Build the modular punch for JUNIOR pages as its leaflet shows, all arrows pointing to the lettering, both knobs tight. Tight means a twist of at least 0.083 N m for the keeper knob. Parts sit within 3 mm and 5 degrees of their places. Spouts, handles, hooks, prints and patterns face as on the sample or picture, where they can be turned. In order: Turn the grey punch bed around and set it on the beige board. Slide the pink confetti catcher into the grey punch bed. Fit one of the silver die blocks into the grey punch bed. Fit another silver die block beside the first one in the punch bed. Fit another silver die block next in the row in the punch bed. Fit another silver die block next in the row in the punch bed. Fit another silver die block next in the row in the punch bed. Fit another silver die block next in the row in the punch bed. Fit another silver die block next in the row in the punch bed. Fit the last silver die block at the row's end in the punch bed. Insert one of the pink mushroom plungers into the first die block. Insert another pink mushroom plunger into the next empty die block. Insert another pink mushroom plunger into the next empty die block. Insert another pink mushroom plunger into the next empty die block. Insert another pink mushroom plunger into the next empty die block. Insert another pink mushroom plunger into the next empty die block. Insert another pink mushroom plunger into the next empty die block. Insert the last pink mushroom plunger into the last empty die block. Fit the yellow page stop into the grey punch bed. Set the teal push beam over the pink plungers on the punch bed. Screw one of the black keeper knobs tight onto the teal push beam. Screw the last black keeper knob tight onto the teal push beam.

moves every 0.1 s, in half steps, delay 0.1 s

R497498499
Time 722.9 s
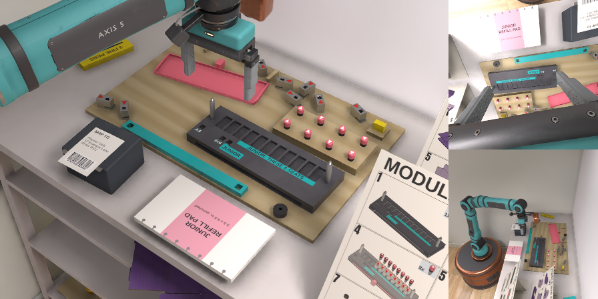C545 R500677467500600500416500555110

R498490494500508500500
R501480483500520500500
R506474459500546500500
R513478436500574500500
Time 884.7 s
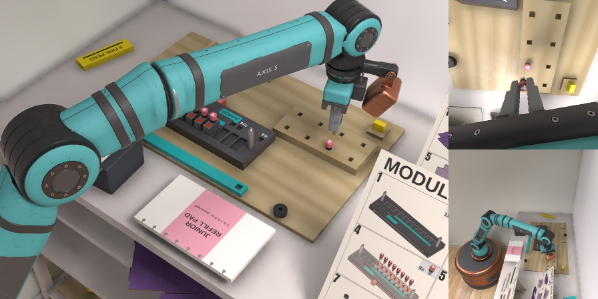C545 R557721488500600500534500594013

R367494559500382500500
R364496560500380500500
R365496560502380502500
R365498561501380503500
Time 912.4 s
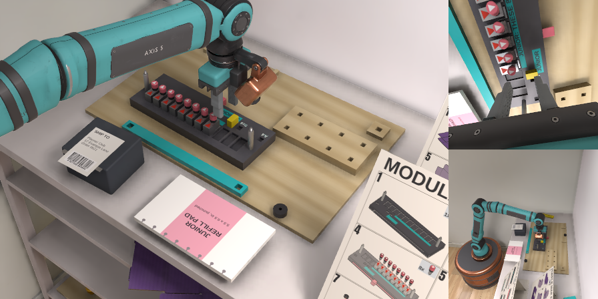C545 R503726506501600501563499578038

R399518425498498501500
R413536436
R438546454498498501500
R463540473
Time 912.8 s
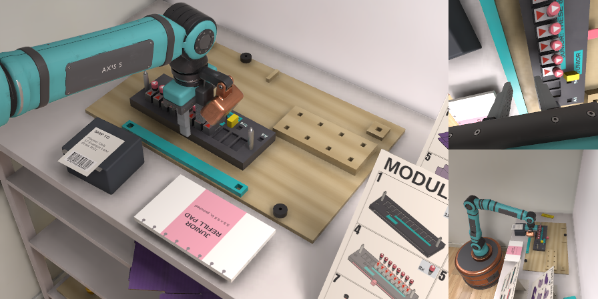C545 R485728493500600500562500579038

R482526486
hold
hold
hold
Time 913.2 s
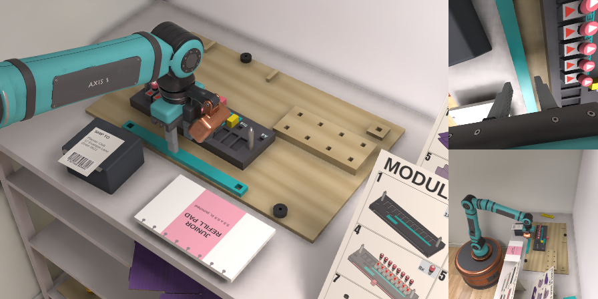C545 R480734489500600500561500579038

R500506500
R500514500
R498528501
R497536500
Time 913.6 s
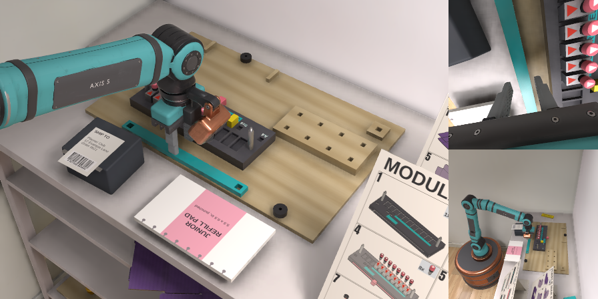C545 R480736489500600500561500579038

R497538500
R499534498
R499526498
R498518497
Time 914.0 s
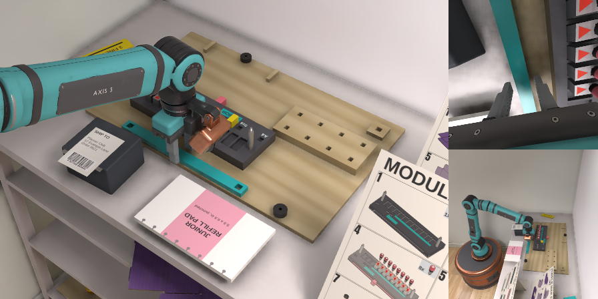C545 R480742490500600500561500579038

R499508498
hold
hold
R497498500502498499479
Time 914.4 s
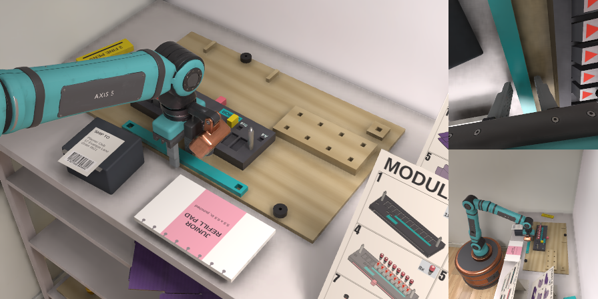C545 R480745489500600500561500579038

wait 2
R499498498500500500500
R499496498
R499494498500500500492
R499490498
R499482498
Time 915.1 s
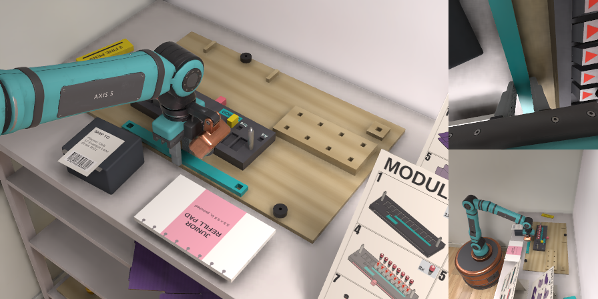C545 R480745489500600500561500579024

R500466503
R500448510
R505428524
R510412540500502500500
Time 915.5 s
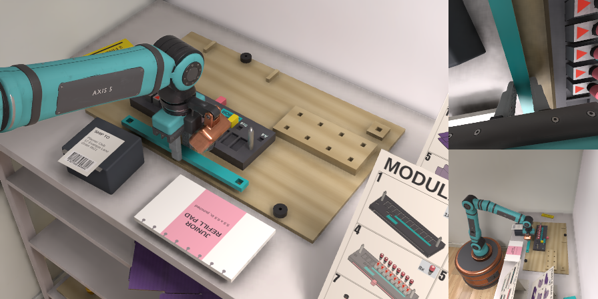C545 R480742490500600500561500579024

R515408559
R520414575
R521432582500502500500
R522448580
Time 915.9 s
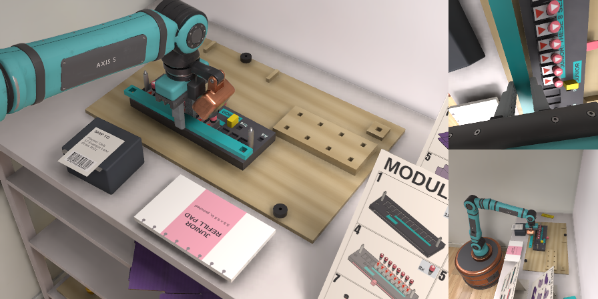C545 R483725499500600500562500579024

R516470566
R513488548501502502500
R506504531
R502512516
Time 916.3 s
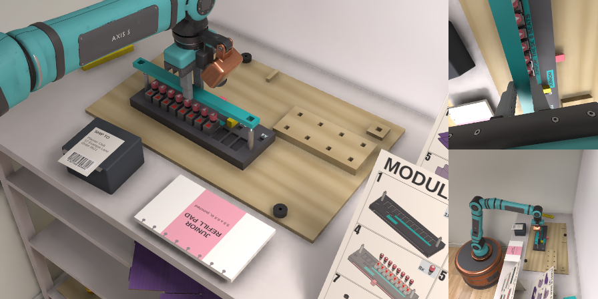C545 R486719512500600500562500578024

R499512506
hold
hold
hold
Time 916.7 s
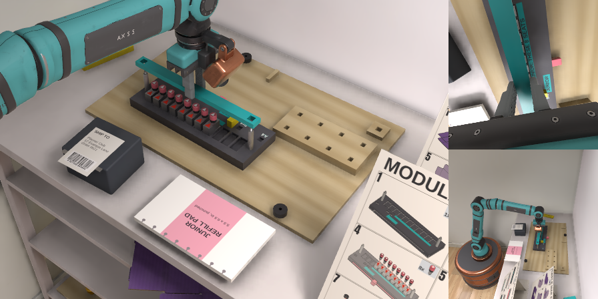C545 R487721514499600500563500578024

R499502498
R499506498500500497500
R499512498
R499512498
R499514498
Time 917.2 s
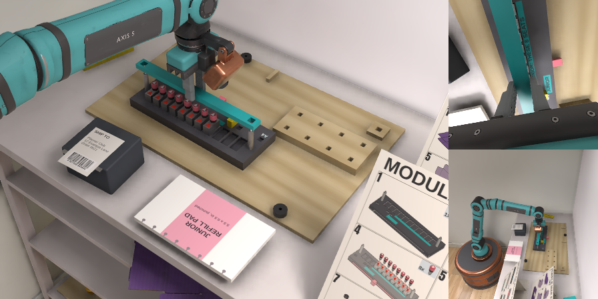C545 R487723514500600500563500578024

R499516498
R499516498
R499514498
R499512498
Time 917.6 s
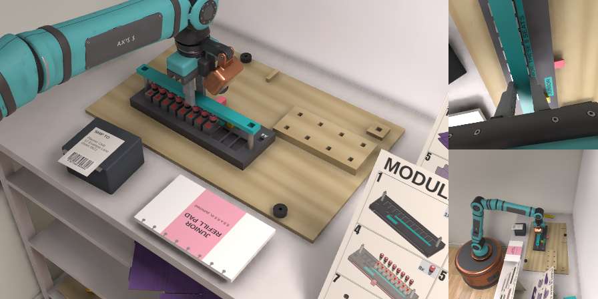C545 R487726514501600500563500578024

R499510498
R499508498
R499504498
hold
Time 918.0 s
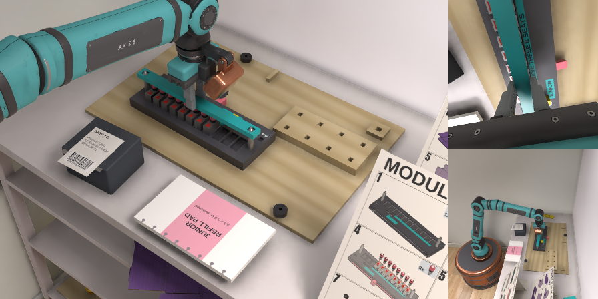C545 R487729514501600500563499578024

R497498500
hold
hold
R499498498500500500512
hold
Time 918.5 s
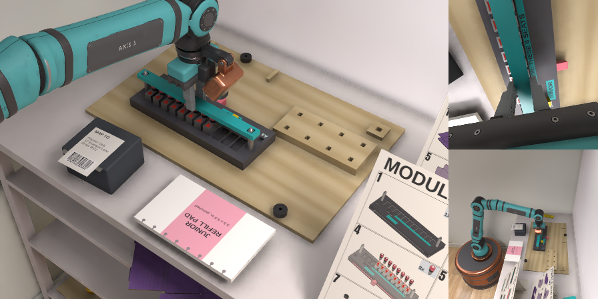C545 R487730514500600500563500578025

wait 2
R499494498
R499488498
R499476498
R497464500
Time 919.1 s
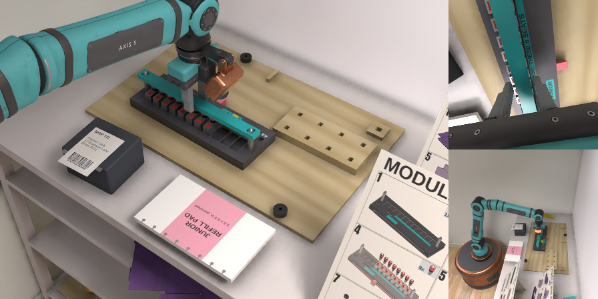C545 R487729514500600500563500578036

R501458494500494500500
R507462484500484500500
R523472464500462500505
R539484441500436500500
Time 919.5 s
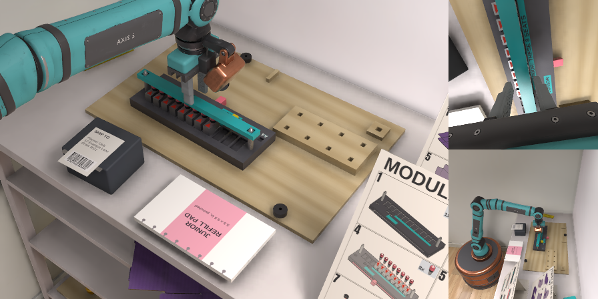C545 R488723513500600500560500580036

R551492421500414500500
R558496407500400500500
R562498403500394500500
R564498402500390498500
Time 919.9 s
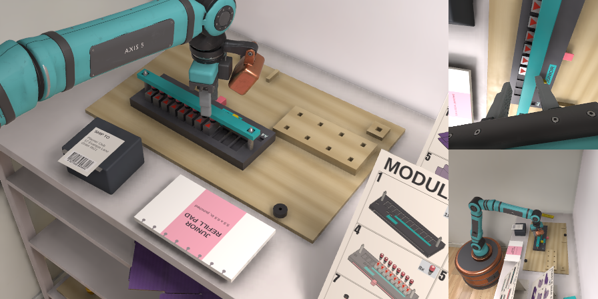C545 R496721501500600500517500599041

R564498402500390498500
R563496401500388498500
R563498401500390500500
R562500402500390500500
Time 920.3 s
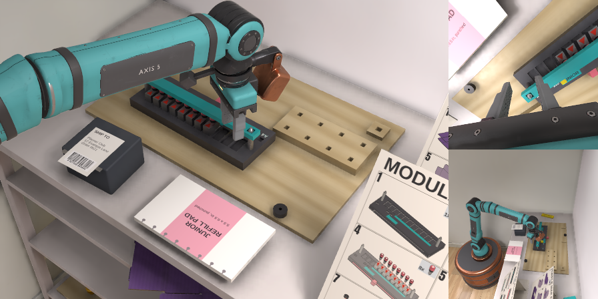C545 R508721483500600501451499587041

R563504401498390499500
R564518399499388498500
R562532402499390498500
R555550414500404500500
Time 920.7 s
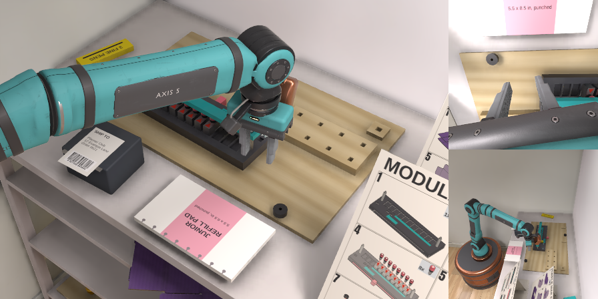C545 R520722466500600500407500536041

R541556432500422500500
R526548457500450500500
R512532477498474498500
R503514492498490498500
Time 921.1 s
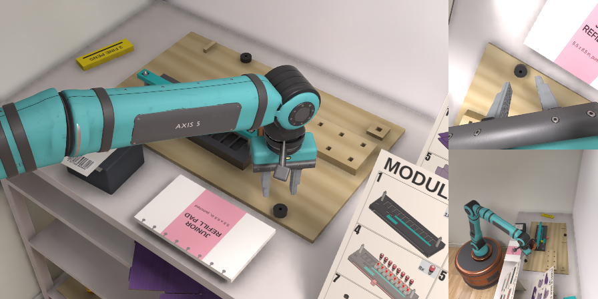C545 R528731453499600501401499489041

hold
hold
hold
R496504499500504500500
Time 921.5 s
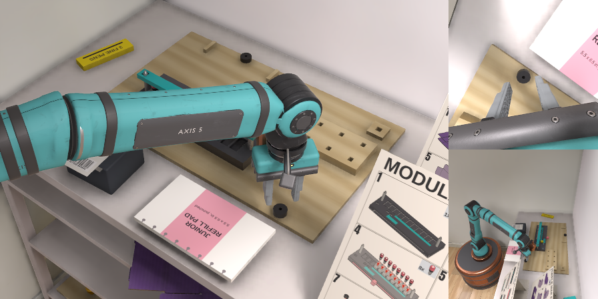C545 R529734452500600500402500482041

R496512499502506500500
R496526499
R498532500
R498536500
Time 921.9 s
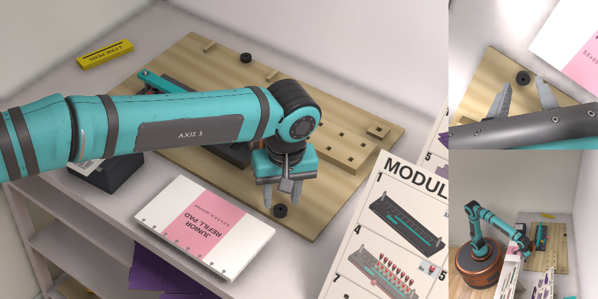C545 R529737452500600501401500484041

R498532500
R498524500
R498514500
R498506500
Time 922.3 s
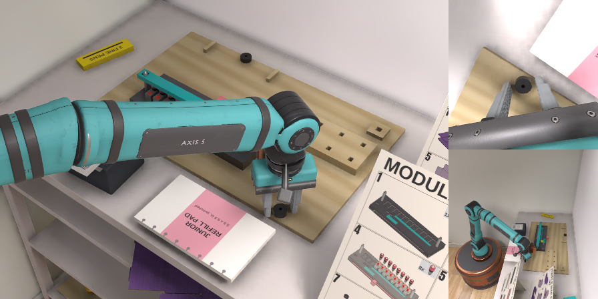C545 R529743452499600501401500484041

R498500500500500500480
hold
hold
hold
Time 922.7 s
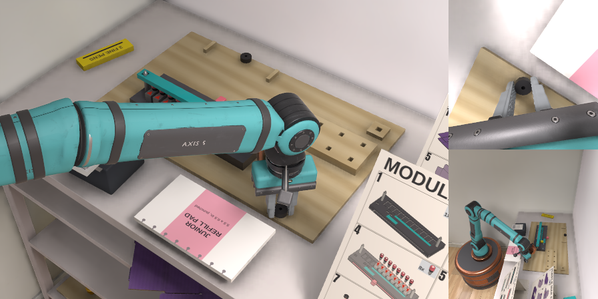C545 R529744452499600501401499484026

hold
R498496500500500500492
R498492500
R496486499
R496474501
R494446509500488498500
R491420521500472498500
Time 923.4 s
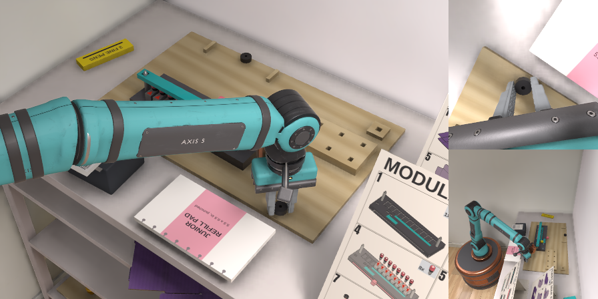C545 R529742452499600501401499484026

R482400542500444500500
R476396560500418500500
R472408577500398500500
R469426585500388500500
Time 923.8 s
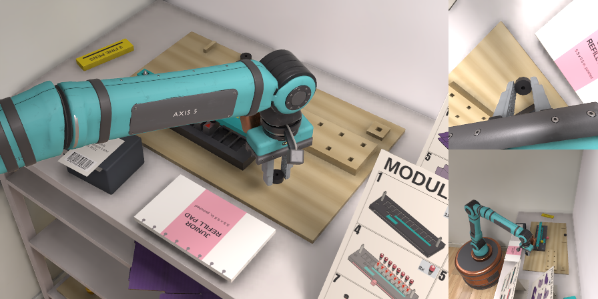C545 R526725460500600500414500449026

R468454588500382500500
R467476590500380500500
R468492590500380500500
R468496589500382500500
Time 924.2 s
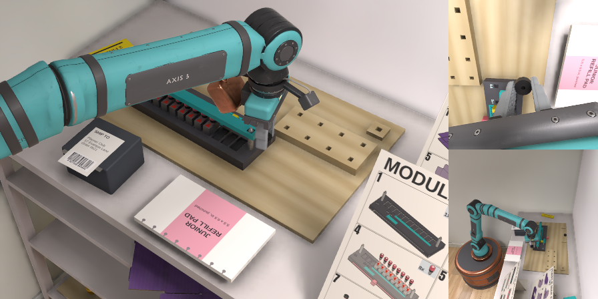C545 R521717476500600500470500404026

R471500578500396500500
R475504563500414500500
R484512540500444500500
R490516522500470500500
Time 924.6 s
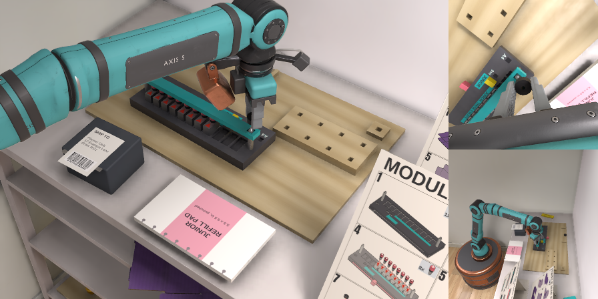C545 R516718489500600499531499405026

hold
R496504500
hold
hold
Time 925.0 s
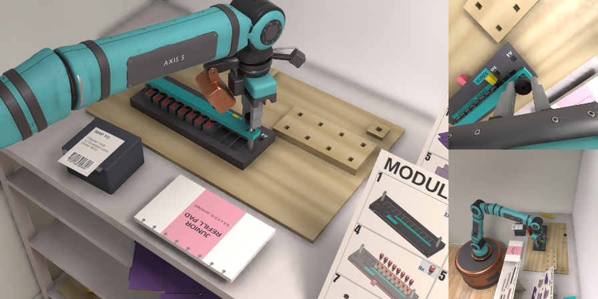C545 R516720491500600499539499408026

hold
R497502501502498501500
R497506501
R497512501
R498514499
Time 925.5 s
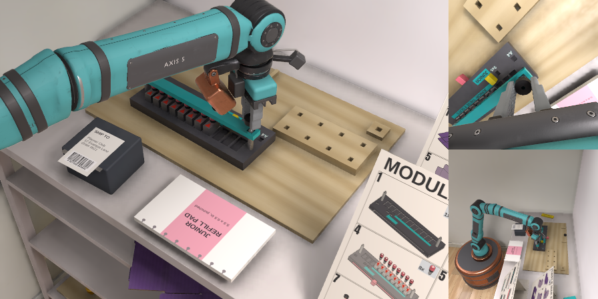C545 R516721491499600500540500408026

R498514499
R498512499
R498508499
R496506498
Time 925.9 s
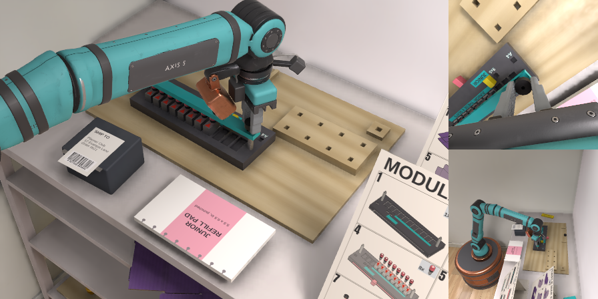C545 R516724491499600500540500408026

hold
R498500499
hold
hold
R498500499501546498500
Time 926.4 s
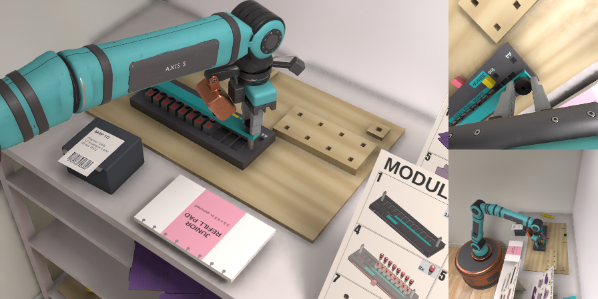C545 R516725491499600500540500408026

R498500499501592498500
R498500499501624498500
R498500500500632500500
R498500500500634500500
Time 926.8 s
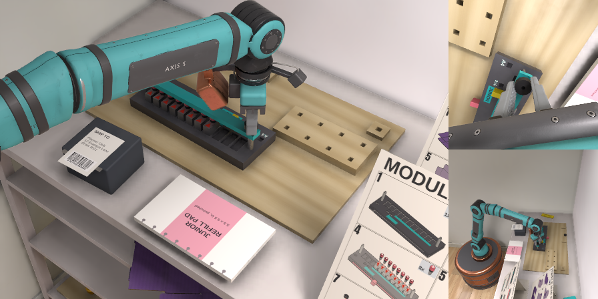C545 R516725491500600500487500401026

R498500499500634498500
R497500499499634498500
R497500500499634498500
R498500499500634500500
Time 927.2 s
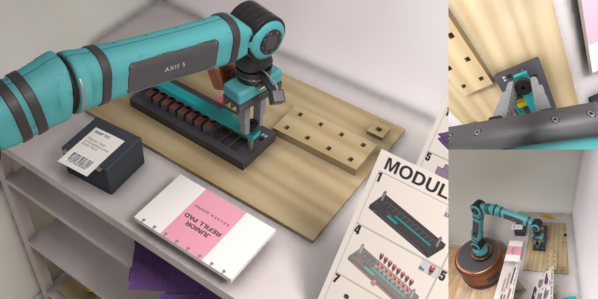C545 R516725491500600500418500442026

R498500499500632500500
R498500499498632499500
R498500500498634500500
R498500500498634500500
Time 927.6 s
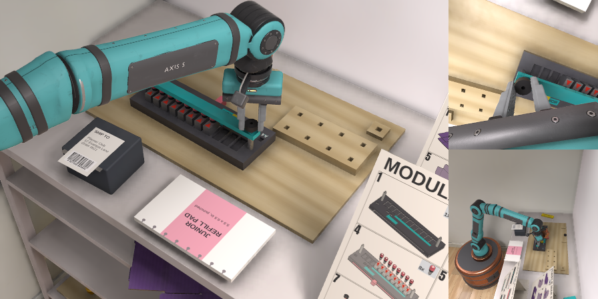C545 R516725491500600500402500520026

R497500499500634500500
R497500499500634500500
R497500500498634501500
R498500499499634502500
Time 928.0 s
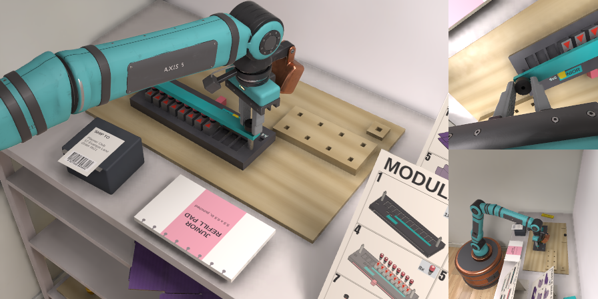C545 R516725491500600500448500586026

R498500499500634500500
R498500500500634500500
R498500500500632502500
R498500500500632502500
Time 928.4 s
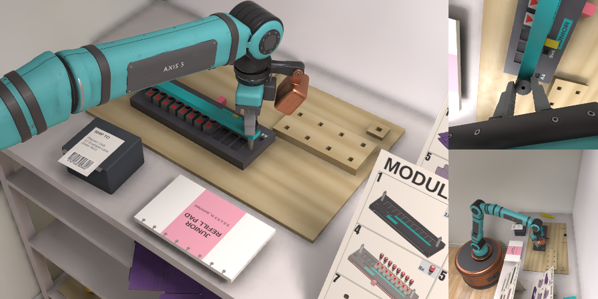C545 R516725491501600500528500596026

R497500499500634500500
R497500499500634500500
R497500500501634501500
R498500499502634501500
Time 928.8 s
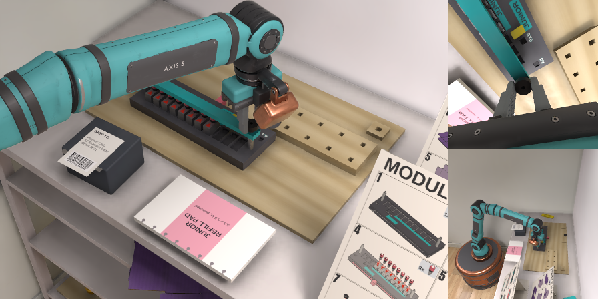C545 R516725491500600500589500545026

R498500499500634500500
R498500500500634500500
R498500500500626500500
R498500499502588500500
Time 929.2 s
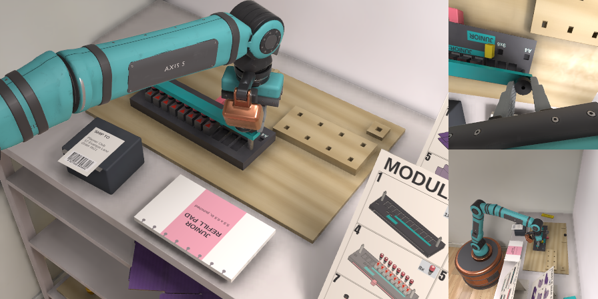C545 R516725491500600499597500475026

R497500499
hold
hold
R497500500500502500500
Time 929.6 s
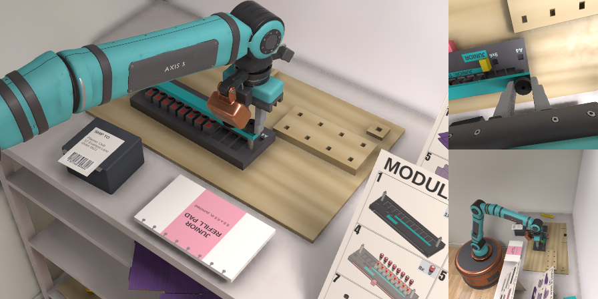C545 R516725491500600500580500441026

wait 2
R497500500500494500510
R497500500500482500509
R497500500500450500500
R497496499502418499500
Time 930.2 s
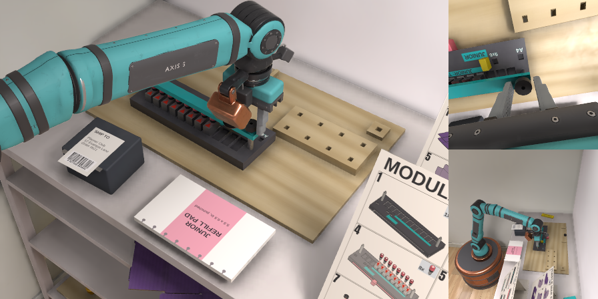C545 R516725491500600499583500443035

R497494499502390499500
R497494499500376500500
R498494500500370500500
R498494500500370500500
